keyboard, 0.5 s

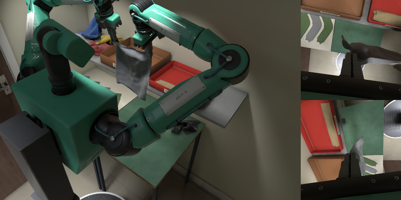R 11 484 855, 15 97 21, -58 26 -78, 2. L -155 473 978, 15 97 21, 80 0 -60, 2. Base. Camera 1960, 2 66 75, 100 -3 0

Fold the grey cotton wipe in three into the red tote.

R> r39 s1 x1 L> r40 w1 x2
